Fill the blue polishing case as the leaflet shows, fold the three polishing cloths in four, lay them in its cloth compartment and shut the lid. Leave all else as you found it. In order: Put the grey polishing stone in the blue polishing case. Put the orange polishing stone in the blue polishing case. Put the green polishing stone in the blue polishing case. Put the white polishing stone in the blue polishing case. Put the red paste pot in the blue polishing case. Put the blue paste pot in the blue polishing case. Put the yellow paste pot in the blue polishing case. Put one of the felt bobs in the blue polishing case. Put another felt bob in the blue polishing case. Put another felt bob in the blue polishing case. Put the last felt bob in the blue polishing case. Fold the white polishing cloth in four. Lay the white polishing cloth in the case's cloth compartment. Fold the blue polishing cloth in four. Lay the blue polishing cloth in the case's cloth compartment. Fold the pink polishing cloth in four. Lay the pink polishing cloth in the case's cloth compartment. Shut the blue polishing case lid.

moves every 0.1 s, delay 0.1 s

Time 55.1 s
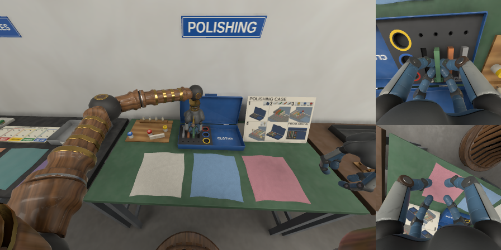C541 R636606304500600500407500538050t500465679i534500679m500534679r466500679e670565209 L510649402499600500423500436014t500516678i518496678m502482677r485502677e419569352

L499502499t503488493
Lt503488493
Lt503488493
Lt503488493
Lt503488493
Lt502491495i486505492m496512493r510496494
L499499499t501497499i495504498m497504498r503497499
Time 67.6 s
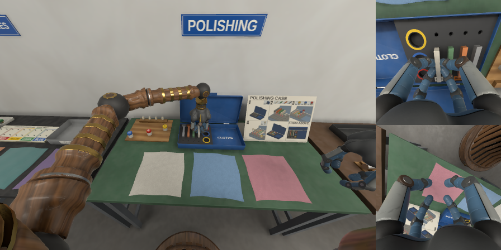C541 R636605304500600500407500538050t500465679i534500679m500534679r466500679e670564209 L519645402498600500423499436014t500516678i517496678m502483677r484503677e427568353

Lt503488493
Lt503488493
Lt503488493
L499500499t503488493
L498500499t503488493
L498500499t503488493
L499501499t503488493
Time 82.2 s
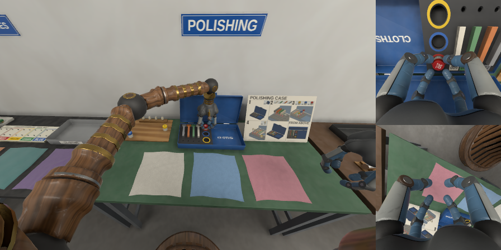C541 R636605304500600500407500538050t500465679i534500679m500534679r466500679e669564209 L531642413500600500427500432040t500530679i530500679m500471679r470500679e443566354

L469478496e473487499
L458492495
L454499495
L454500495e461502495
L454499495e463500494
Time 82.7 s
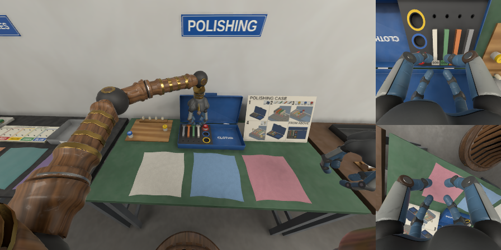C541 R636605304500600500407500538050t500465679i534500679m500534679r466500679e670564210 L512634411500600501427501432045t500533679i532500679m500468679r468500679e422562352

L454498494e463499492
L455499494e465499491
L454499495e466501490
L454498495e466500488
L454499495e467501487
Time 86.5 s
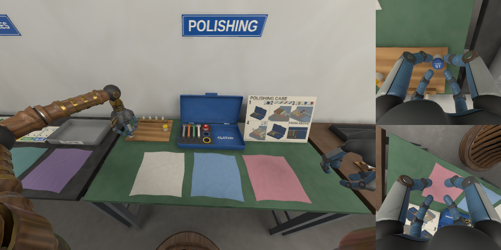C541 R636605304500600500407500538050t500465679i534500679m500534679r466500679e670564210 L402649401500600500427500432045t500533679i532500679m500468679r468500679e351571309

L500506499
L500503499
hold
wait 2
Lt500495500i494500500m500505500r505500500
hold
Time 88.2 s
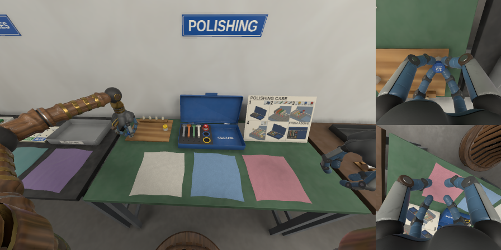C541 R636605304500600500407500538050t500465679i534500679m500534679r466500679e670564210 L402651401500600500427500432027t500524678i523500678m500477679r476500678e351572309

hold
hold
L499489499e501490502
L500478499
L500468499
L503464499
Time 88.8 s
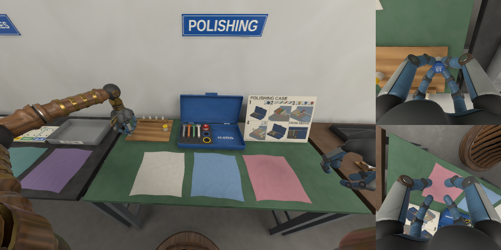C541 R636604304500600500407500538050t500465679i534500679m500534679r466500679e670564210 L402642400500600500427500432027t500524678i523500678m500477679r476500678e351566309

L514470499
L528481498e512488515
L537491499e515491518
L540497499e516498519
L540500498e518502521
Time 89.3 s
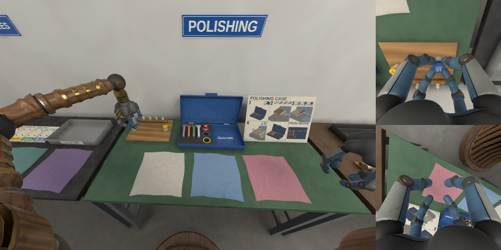C541 R636605304500600500407500538050t500465679i534500679m500534679r466500679e670565210 L417633400500600500427500432027t500524678i523500678m500477679r476500678e356561315

L540499498e519500521
L540500498e519502520
L540500498e520502520
L540499498e522499520
L540499498e523500520
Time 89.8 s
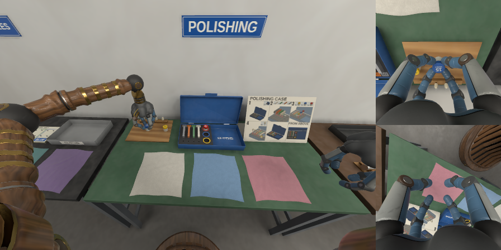C541 R636605304500600500407500538050t500465679i534500679m500534679r466500679e670565210 L440634400499600500427500432027t500524678i523500678m500477679r476500678e367561325

L540499498e525502521
L540499499e524501519
L540500498e527502520
L540499498e526501518
L540499498500501499500e528501518
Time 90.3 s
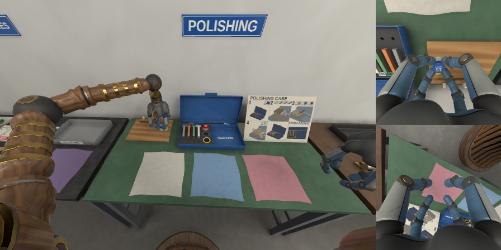C541 R636605304500600500407500538050t500465679i534500679m500534679r466500679e670565210 L463634399500600500427500432027t500524678i523500678m500477679r476500678e380561336

L539500498e528503517
L539500498e529502516
L539499499e533500517
L540499499e532501515
L540498498e533500514
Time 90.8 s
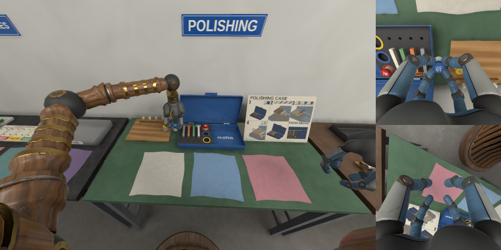C541 R636605304500600500407500538050t500465679i534500679m500534679r466500679e670564210 L488634399500600499426500433027t500524678i523500678m500477679r476500678e396561344

L539499498
L539499499
L540499499
L540499498e537499510
L540499498
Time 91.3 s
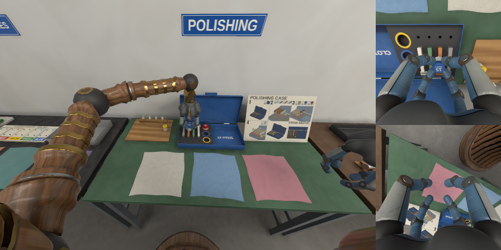C541 R636605304500600500407500538050t500465679i534500679m500534679r466500679e670564210 L508633399500600499426499433027t500524678i523500678m500477679r476500678e415561351

L539499498
L539500498
L538500498e540501505
L530508498e532503503
L520516499
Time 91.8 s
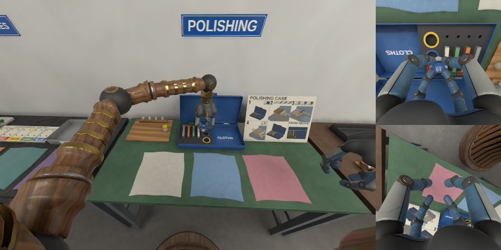C541 R636605304500600500407500538050t500465679i534500679m500534679r466500679e669564210 L530636398500600499426499433027t500524678i523500678m500477679r476500678e434562354

L508519499
L501515499
L499508499
L499502498
hold
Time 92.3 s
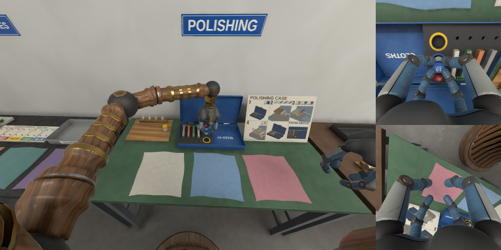C541 R636604304500600500407500538050t500465679i534500679m500534679r466500679e670564210 L532642398500600500426500433027t500524678i523500678m500477679r476500678e437566354

hold
hold
L498501500
L498502501
L499503500
L500503499
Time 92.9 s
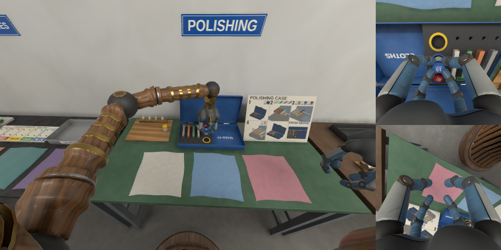C541 R636605304500600500407500538050t500465679i534500679m500534679r466500679e670564210 L531643399500600500426500433027t500524678i523500678m500477679r476500678e437567354

L499503499
L499503499
L499503499
L499503499
L499503499
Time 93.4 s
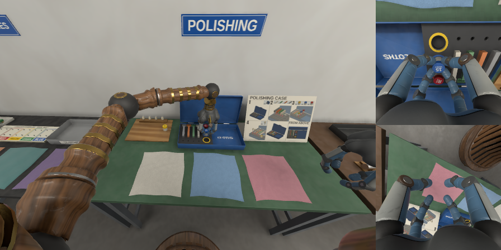C541 R636605304500600500407500538050t500465679i534500679m500534679r466500679e670564210 L531645399500600500426500433027t500524678i523500678m500477679r476500678e437568354

L499503499
L499503499
L499503499
hold
L499499499
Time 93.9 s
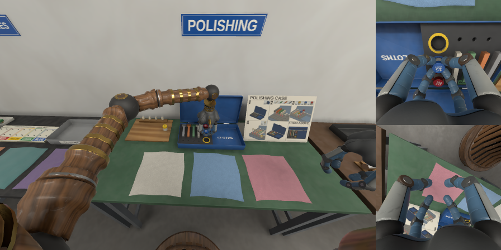C541 R636605304500600500407500538050t500465679i534500679m500534679r466500679e670564210 L532647399500600500426500433027t500524678i523500678m500477679r476500678e437569354

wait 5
Lt500492496i487500494m500513494r513500494
Lt500497499i496500498m500504498r504500498
Lt500501500i501500500m500499500r499500500
Lt500501500i501500500m500499500r499500500
Lt500502500i501500500m500499500r498500500
Lt500502500i502500500m500498500r498500500
Lt500503499i503500499m500497499r497500499
Lr498500500
Lt500501500i503500500m500497500r498500500
Lt500501501i503500501
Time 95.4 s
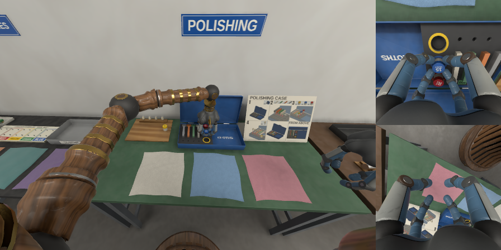C541 R636605304500600500407500538050t500465679i534500679m500534679r466500679e670564210 L531647399500600500426500433038t500529678i528500678m500472679r471500678e437569354

hold
Lm500499500
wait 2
L499489499
L498478499
L492469500
L485467501t500503500i503500500m500497500r497500500e491483499
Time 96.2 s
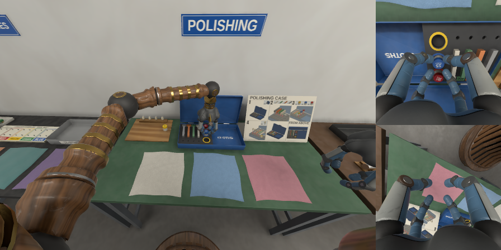C541 R636605304500600500407500538050t500465679i534500679m500534679r466500679e670564210 L529637399500600500426500433039t500529679i529500679m500471679r471500678e435566354

L473478504500499500500e481486498
L462491506i503500500m500497500
L457497507t500501500
L457499507
L457499506e472498495
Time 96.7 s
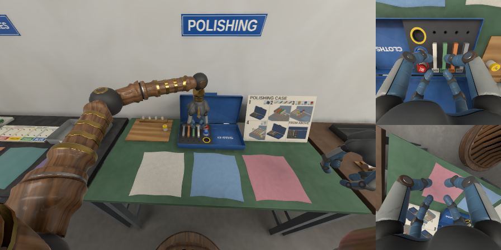C541 R636604304500600500407500538050t500465679i534500679m500534679r466500679e670564210 L511633403501600500427501432045t500532679i533500679m500467679r468500679e419563352

L458499506
L458499508
L458500508e477501494
L458500510e478498493
L458499512
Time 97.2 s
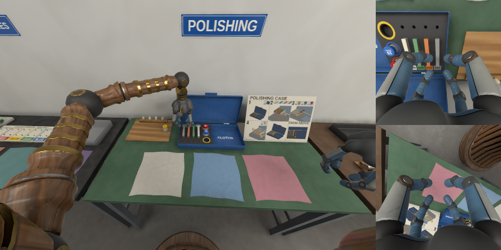C541 R636605304500600500407500538050t500465679i534500679m500534679r466500679e670564210 L488633408500600500427500432046t500532679i533500679m500467679r468500679e403562347

L458500512
L459500511
L459500511e482499492
L460500512
L466506510500499501500
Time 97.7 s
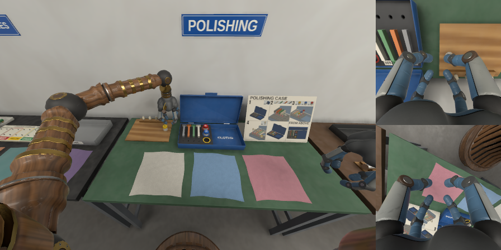C541 R636605304500600500407500538050t500465679i534500679m500534679r466500679e670564210 L466634415501600500427500432046t500532679i533500679m500467679r468500679e390563342

L474514507
L486517503
L495515500
L499508499
L499502499
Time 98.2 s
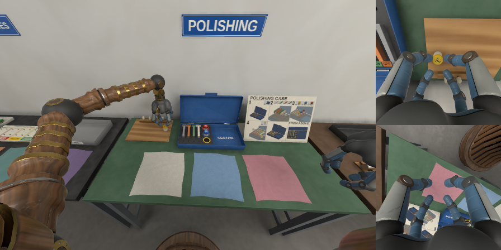C541 R636605304500600500407500538050t500465679i534500679m500534679r466500679e670564209 L459641417500600500427499431046t500532679i533500679m500467679r468500679e388568340

hold
hold
L499502499e501499500
L499506499e501501500
L499511499500501500500e502507501
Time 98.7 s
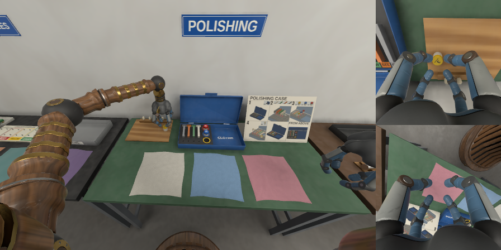C541 R636605304500600500407500538050t500465679i534500679m500534679r466500679e670565210 L459643417500600500427500431046t500532679i533500679m500467679r468500679e388568341

L500514499e503508502
L500514500
L499512500
L499510499
L499506498501500499500
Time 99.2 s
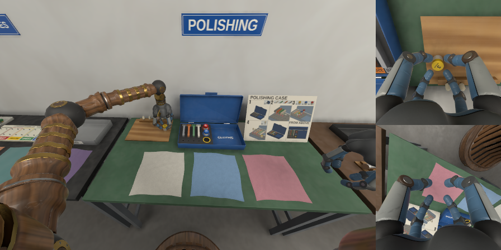C541 R636604304500600500407500538050t500465679i534500679m500534679r466500679e670564210 L459649417500600499427499432046t500532679i533500679m500467679r468500679e388571341

L499503499
L499500499
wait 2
Lt500497500i497500500m500502500r502500500
Lt500495500i495500500m500504500r504500500
Lt500495500i495500500m500504500
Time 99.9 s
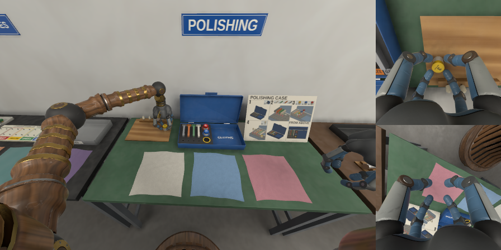C541 R636604304500600500407500538050t500465679i534500679m500534679r466500679e670564210 L459650417500600500427500432043t500531679i532500679m500468679r469500679e388571340

Lt500495500i494500500m500505500r504500500
Lt500495500i494500500m500505500r504500500
Lt500495500i494500500m500505500r504500500
Lt500495500i494500500m500505500r505500500
Lt500500499i499500499m500500499r505500500
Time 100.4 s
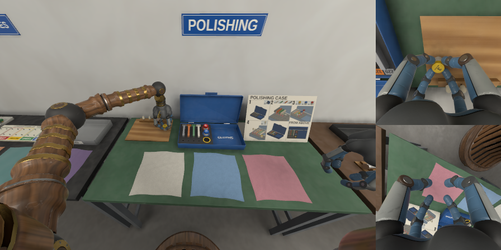C541 R636604304500600500407500538050t500465679i534500679m500534679r466500679e670564210 L459650417500600500427500432030t500524679i524500680m500474679r474500679e388571340

Lt500496498i494500497m500505498r504500498
Lt500492495i487500493m500512494r510500494
Lt500490495i485500492m500514493r512500493
Lt500491496i486500493m500513494
hold
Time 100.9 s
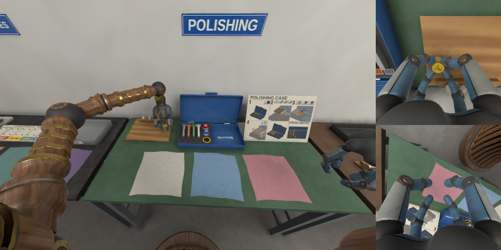C541 R636604304500600500407500538050t500465679i534500679m500534679r466500679e670564210 L459650417500600500427500432027t500522678i523500679m500475679r476500678e388571340

Lt500492496
hold
L499498499
L499490499
L499480499
L499470499e503485502
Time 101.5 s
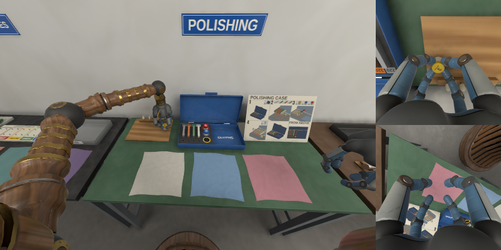C541 R636604304500600500407500538050t500465679i534500679m500534679r466500679e670564210 L459644417500600500427500432027t500522678i523500679m500475679r476500678e388570340

L501464497e502481501
L508470489e504483502
L516480481
L523490475m501513494r512499494
L525496473t500490495i484500492m501515492r514499493
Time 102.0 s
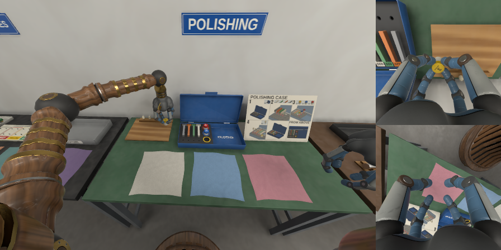C541 R636603304500600500407500538050t500465679i534500679m500534679r466500679e670564210 L466632410500600501427501432027t500522678i523500679m500475679r476500678e387561340

L528501473t500489495i483500491m501517492r516499492
L530500476t500489494i482500490m501518491r517500491e513499507
L533500482e518497509
L535500486r516500491e523500511
L536500487t500493497i487500494m500512494r511500495e527501512
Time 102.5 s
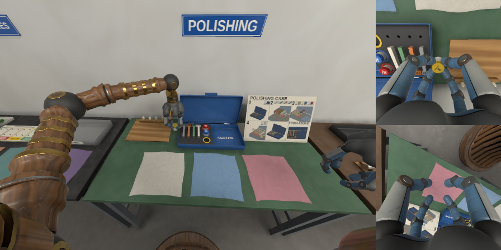C541 R636605304500600500407500538050t500465679i534500679m500534679r466500679e670564210 L484634399500600501427500432027t500522678i523500679m500475678r476500678e395562344

L537498488
L537498488
L536499488t500492496
L536500488e531499510
L536499488
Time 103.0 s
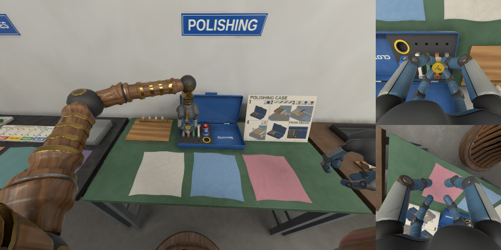C541 R636604304500600500407500538050t500465679i534500679m500534679r466500679e670564210 L505633392500600500427500432027t500522679i523500679m500475678r476500678e410562349

L536499488t500491496i486500493m501513494r512499494
L536500488t500492496i487500493m501512494
L536499488e532500506
L535500488e532499505
L527508490e527505504
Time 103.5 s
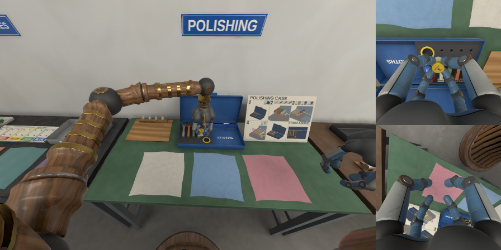C541 R636605304500600500407500538050t500465679i534500679m500534679r466500679e670564210 L527634386500600500427500432027t500522679i523500679m500475679r476500678e426562353

L518517493e517510502
L508518497
L501514499
L498507499t500491496i486500494m500513494r512500494
hold
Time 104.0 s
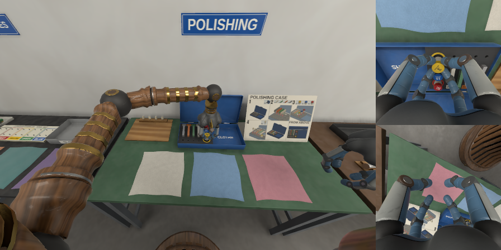C541 R636604304500600500407500538050t500465679i534500679m500534679r466500679e670563210 L530641385500600500427500432027t500522679i523500679m500475679r476500678e431565353

Li486500493
Lt500492496i487500493
hold
L500501499
L500503499
L500503499
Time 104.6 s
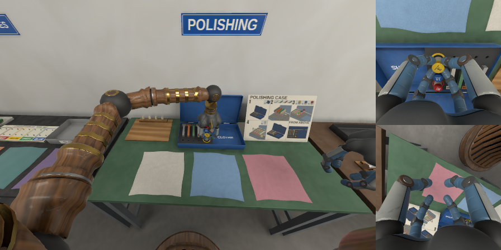C541 R636604304500600500407500538050t500465679i534500679m500534679r466500679e670564210 L531641385500600500427500432027t500522679i523500679m500475679r476500678e431566353

L499503499
L499503499
L499503499
L499502500
L499502499
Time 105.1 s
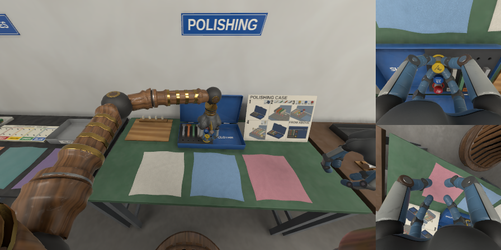C541 R636604304500600500407500538050t500465679i534500679m500534679r466500679e670564210 L531644385500600500427500432027t500522679i523500679m500475679r476500678e431567353

L499503499
L499504499
L499503499
L499503499
hold
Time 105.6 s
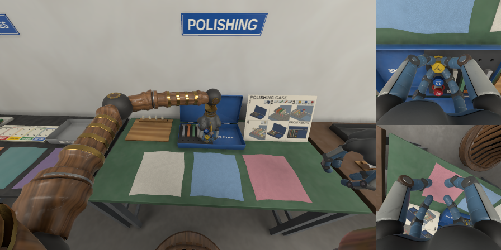C541 R636604304500600500407500538050t500465679i534500679m500534679r466500679e670564210 L531646385500600500427500432027t500522679i523500679m500475679r476500678e431569354

Li486500493m501513493
Lt500490495i485500492m501515493r514500493
Lt500489494i483500491m501517491r516500491
L499499499t500488494i482500491r517500491
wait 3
Lt500490495i484500492m501515493r514500493
Lt500496498i493500497m500506497r506500497
Lt500501500i501500500m500499500r499500500
Lt500501500i501500500m500499500r499500500
Lt500502500i502500500m500499500r499500500
Lt500502500i502500500m500498500r498500500
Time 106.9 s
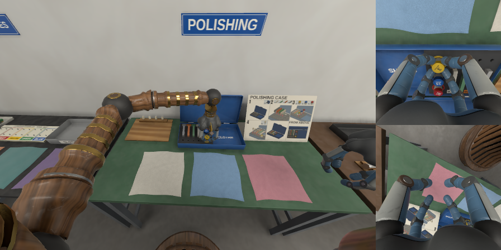C541 R636604304500600500407500538050t500465679i534500679m500534679r466500679e670564210 L531646385500600500427500432033t500525679i526500679m500473679r473500679e431569354

Lt500505500i505500500m500496500r496500500
Lm500495500r495500500
Lm500498500r497500500
Lr499500500
Lt500501500
Li500500499
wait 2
L499489499
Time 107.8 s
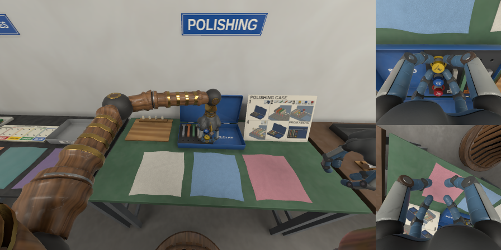C541 R636604304500600500407500538050t500465679i534500679m500534679r466500679e670564210 L531646385500600500427500432040t500530679i529500679m500470679r470500679e431569354

L497479500
L489472503
L478472506501500500500t500497500i498500500m500503500r502500500e485485498
L467482510503500500500t500495500i496500500m500505500r504500500e474488496
L459493512504500500500i496500500r504500500e466495494
